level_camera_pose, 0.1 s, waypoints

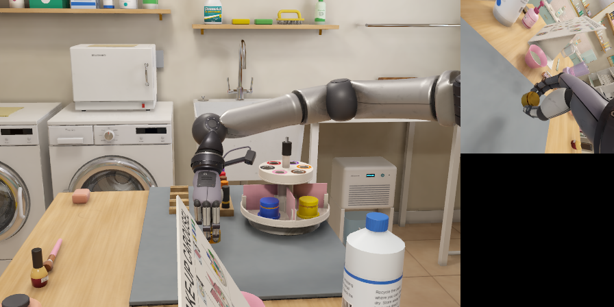R -32 396 910, 0 100 0, -4 0 -100, 25, tips 12 20 105, 20 58 105, 5 57 105, -9 34 50. Base. Camera 486, 0 26 97, 100 -1 0
R492599477500600500496500400025t500500500i500500500m500500500r500500500 B500500500

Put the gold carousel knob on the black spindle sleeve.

R495588472500600500506500400010t502515496i499494498m500493498r500501499 B500499500
